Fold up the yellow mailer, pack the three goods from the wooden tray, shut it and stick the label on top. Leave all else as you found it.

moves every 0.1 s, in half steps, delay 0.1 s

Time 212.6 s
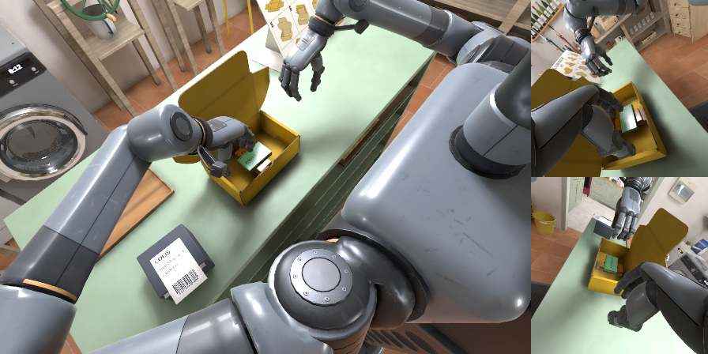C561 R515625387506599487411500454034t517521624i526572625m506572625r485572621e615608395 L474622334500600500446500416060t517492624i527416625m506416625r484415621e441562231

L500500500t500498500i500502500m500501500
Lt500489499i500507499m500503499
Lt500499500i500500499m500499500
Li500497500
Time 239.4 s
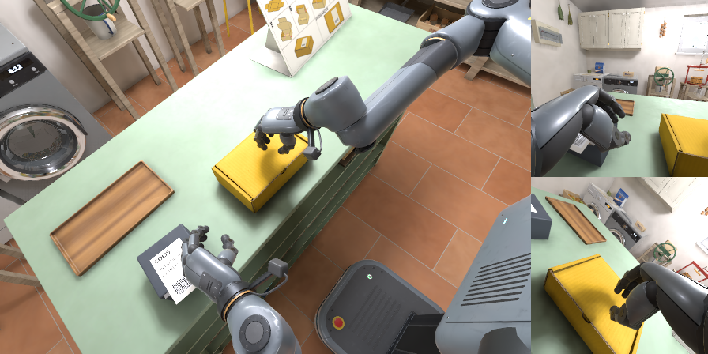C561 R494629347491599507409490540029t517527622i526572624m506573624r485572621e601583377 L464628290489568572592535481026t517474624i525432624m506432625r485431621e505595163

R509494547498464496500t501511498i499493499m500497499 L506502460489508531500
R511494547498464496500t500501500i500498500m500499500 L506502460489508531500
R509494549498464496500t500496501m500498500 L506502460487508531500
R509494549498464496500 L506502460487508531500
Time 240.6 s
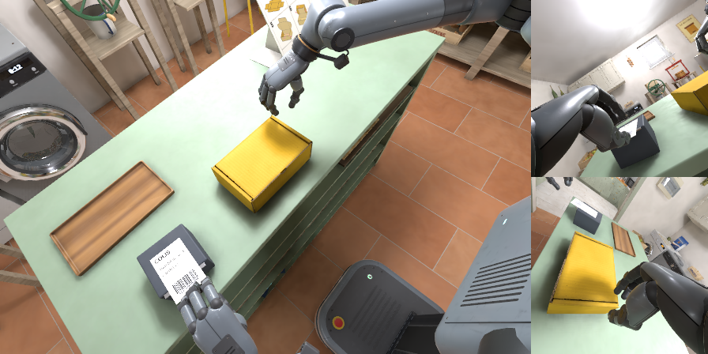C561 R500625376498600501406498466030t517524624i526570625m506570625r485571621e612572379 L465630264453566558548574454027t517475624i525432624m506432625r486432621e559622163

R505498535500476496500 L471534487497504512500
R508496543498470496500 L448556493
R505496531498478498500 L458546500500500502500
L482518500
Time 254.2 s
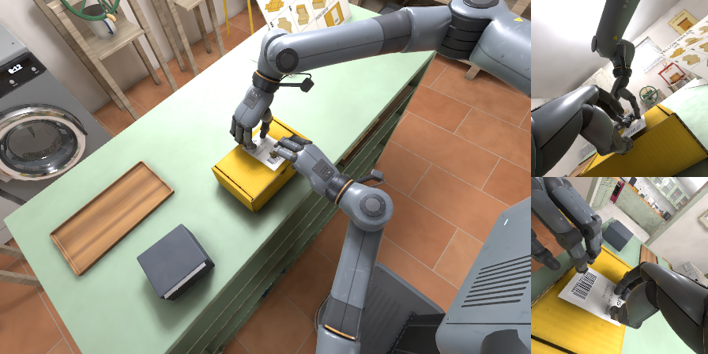C561 R483636358499600500427499432022t517530622i526569624m506568623r485570621e587580373 L504631339444564552547577456046t517484624i526422625m506422624r485422621e515644221

L434470433e465476424
L421476428e469468412
R506512503 L415486429e473460409
R508494501 L414490431e477454407
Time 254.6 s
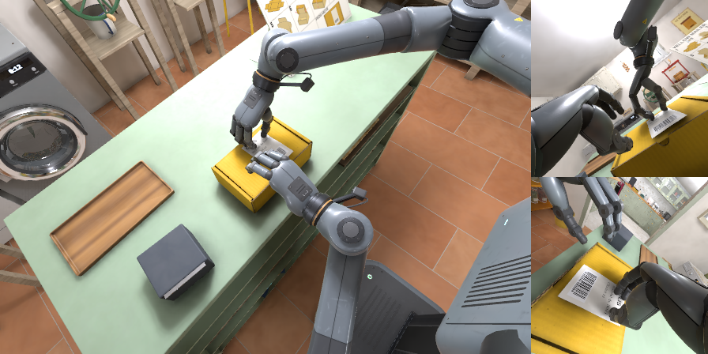C561 R483636358499600500427499432025t517527623i526569625m506568624r485570621e587580373 L489625325444564552547577456046t517484624i526422625m506422624r485422621e509640207

R517482490 L416490431e481448410
R531482473 L417486429e488442414
R535496467 L436488439e495450433
R524512478 L469494469e499474468
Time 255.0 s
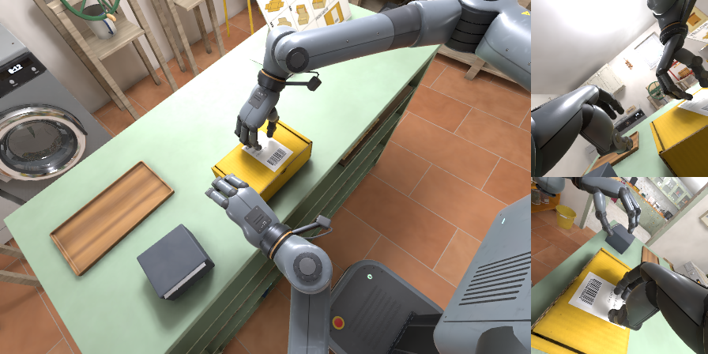C561 R487633355500600500427500432029t517524623i526570625m506570624r485570621e591578375 L471623310444564552547577456046t517484624i526422625m506422624r485422621e505628187

R511522493
R504526500
R502522500
Ri500501500
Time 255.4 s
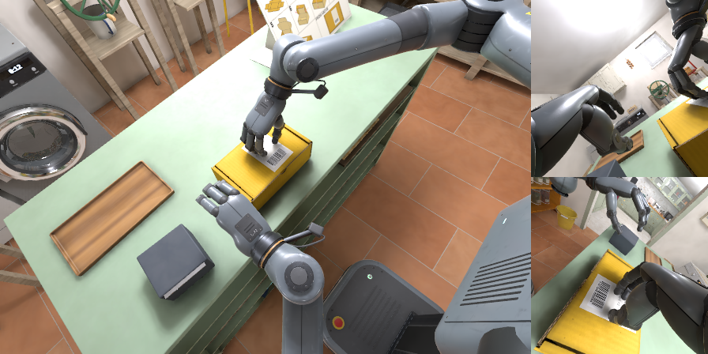C561 R489636352499600500427499432028t517524623i526569625m506569624r485570621e594579376 L469623308444564552547577456046t517484624i526422625m506422624r485422621e505625183

R502510500t500499500m500502501 L498502502500500498500
R504490498i500502500
R515480489
R531482471i500501500
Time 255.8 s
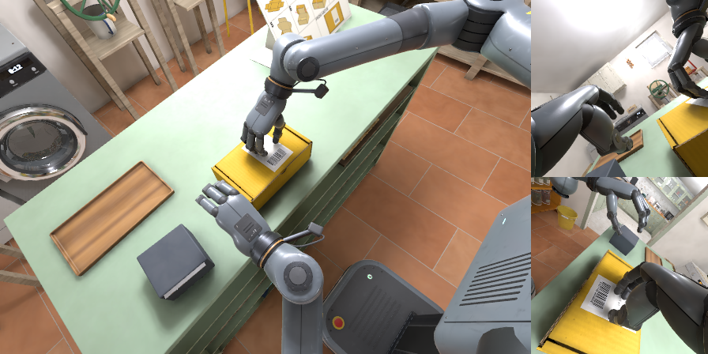C561 R490635352500600500427500432030t517524623i526570625m506570625r485570621e594579376 L468623308444565552547576456046t517484624i526422625m506422624r485422621e505625183

R538496464
R529512475i500499500m500499500
R515520487
R504524496e500502500
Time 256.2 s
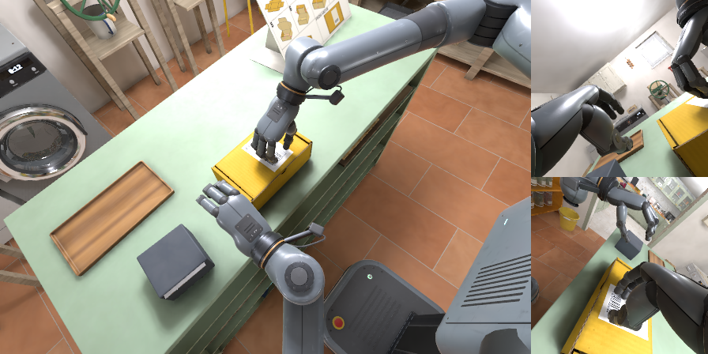C561 R497635346500600501427500432030t517524623i526570625m506570625r485570621e600578377 L469623308444564552547577456046t517484624i526422625m506422624r485422621e505625183

R500522498
hold
R502504502i500501500m500502501
R502480502m500503501 L498502502
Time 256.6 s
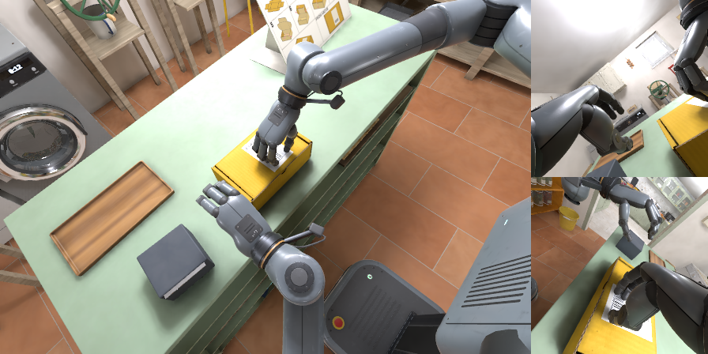C561 R497636345499600501427500432029t517523623i526569624m506568624r485570621e600578377 L469623307444564552547577456046t517484624i526422625m506422624r485422621e505625183

R505458509t500494500i501507500m500509501r500505500
R514446521500504500500t500489500i501511500m500512500r499511500
R530454541500506500500t500484500i501515500m500515499r499513501
R542470562500508500500t500485500i501514500m500514499r499514500
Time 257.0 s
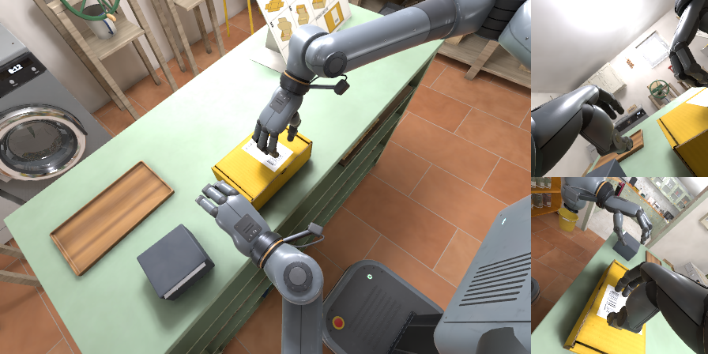C561 R499628349500600500426500433046t517516623i526578625m506579625r485578621e603575378 L469623307444564552547576456046t517484624i526422625m506422624r485422621e505625183

R551486575498510498500m500509500r499510500e554482505
R552490580498512498500
R550486579500512500500
R553486578500512500500
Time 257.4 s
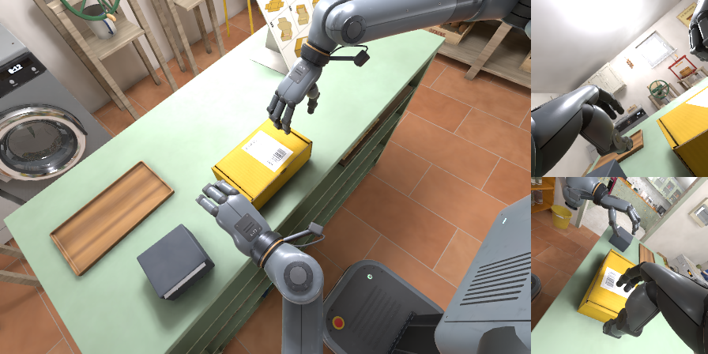C561 R510624366500600500421500439069t517504623i527589625m506590625r484590621e615571379 L469623308444564552547576456046t517484624i526422625m506422624r485422621e505624183

R553486578500512498500
R553488578500510498500
R542490564500508500500e531486495
R521496532
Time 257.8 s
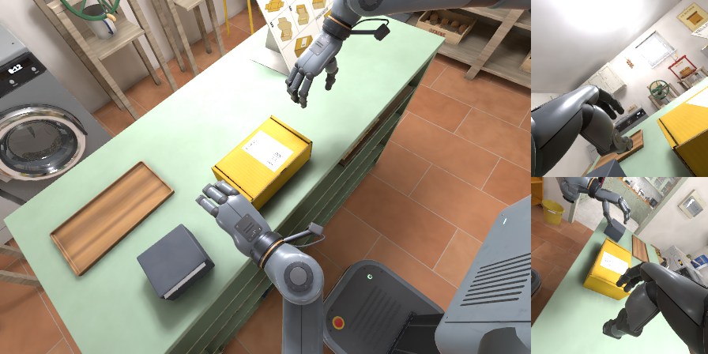C561 R520621381500600500416500445070t517504623i527589625m506590625r484590621e626569378 L469623308444564552547576456046t517484624i526422625m506422624r485422621e505625183

hold
hold
hold
hold
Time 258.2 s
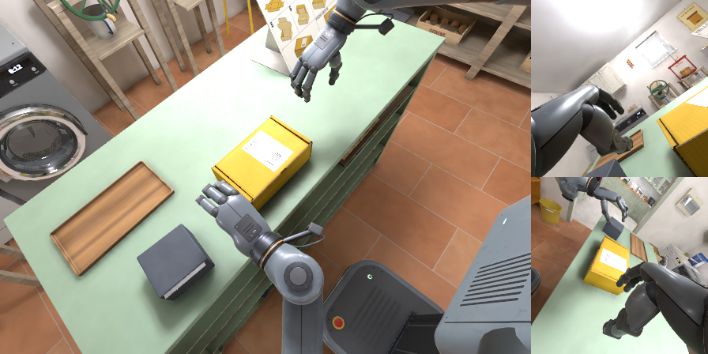C561 R523621385500600500415500447070t517504623i527589625m506590625r484590621e628568378 L469623307444564552547576456046t517484624i526422625m506422624r485422621e505625183

hold
L502498498
R500498498 L502498496
hold
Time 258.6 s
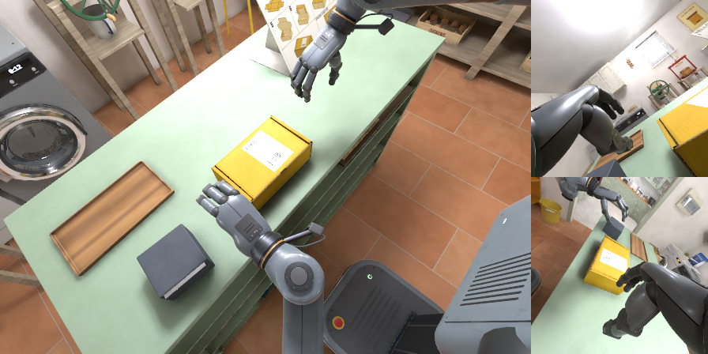C561 R523621385500600500415500447070t517504623i527589625m506590625r484590621e628568378 L469623307444564552547576456046t517484624i526422625m506422624r485422621e505625183

hold
hold
hold
hold
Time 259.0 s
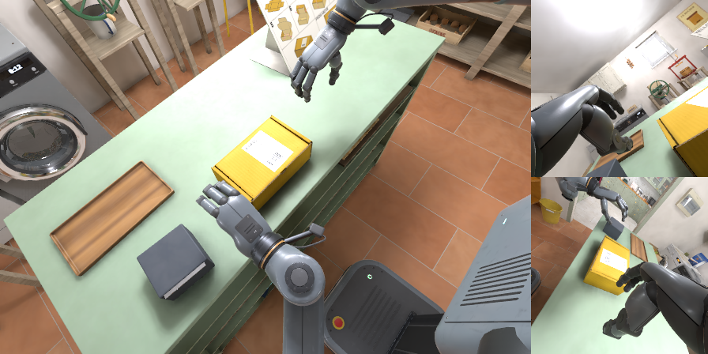C561 R523621384500600500415500447070t517504623i527589625m506590625r484590621e628568378 L469623307444564552547576456046t517484624i526422625m506422624r485422621e505624182

hold
hold
hold
hold
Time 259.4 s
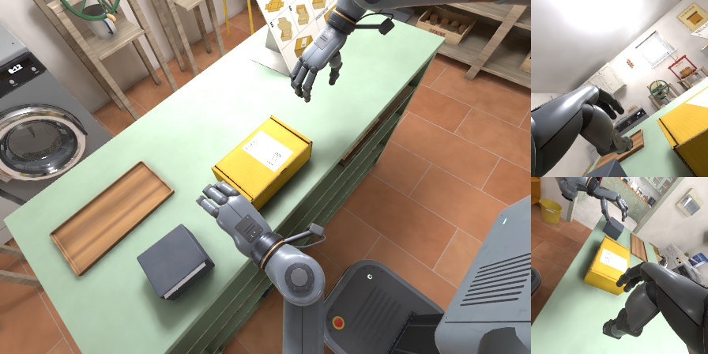C561 R523621384500600500415500447070t517504623i527589625m506590625r484590621e628568378 L469623307444564552547576456046t517484624i526422625m506422624r485422621e505624182

done
